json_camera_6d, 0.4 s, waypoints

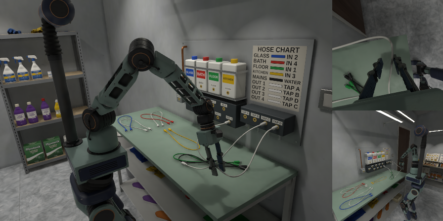R 226 255 999, 25 97 6, -80 24 -55, 36. Base. Camera 700, -6 -95 -32
{"arm": {"position": [0.226, 0.255, 0.999], "rotation": [0.546, -0.085, -0.833, -0.800, 0.242, -0.549], "gripper": 0.036}, "base": [0.000, 0.000, 0.000]}

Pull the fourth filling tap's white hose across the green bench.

{"arm": {"position": [0.222, 0.237, 0.998], "rotation": [0.550, -0.083, -0.831, -0.798, 0.239, -0.553], "gripper": 0.035}, "base": [0.000, 0.000, 0.000]}
